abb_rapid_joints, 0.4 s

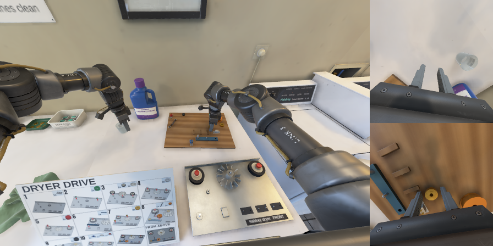R joints 90 4 -132 35 -62 33 54, 690 -231 26, 0 1 -100, 97 -24 0, 46. L joints 104 22 -120 71 -71 20 81, 630 267 130, 0 0 -100, 85 52 0, 31. Torso joints 773. Base. Camera 132 -7 613, 72 -6 -69, -9 -100 0
T_ROB_R: MoveAbsJ [89.5,4.4,-131.8,35.2,-61.8,32.8,53.7], vmax, fine, tool0;
T_ROB_R: g_MoveTo 45.8;
T_ROB_L: MoveAbsJ [104.2,22.3,-119.6,71.2,-71.0,19.8,80.6], vmax, fine, tool0;
T_ROB_L: g_MoveTo 30.8;
Set_torso [772.5];
Set_base [0.0,0.0,0.0];

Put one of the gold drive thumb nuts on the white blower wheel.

T_ROB_R: MoveAbsJ [89.5,4.2,-132.1,34.9,-61.7,33.1,53.6], vmax, fine, tool0;
T_ROB_R: g_MoveTo 19.9;
Set_base [-0.1,0.0,0.0];
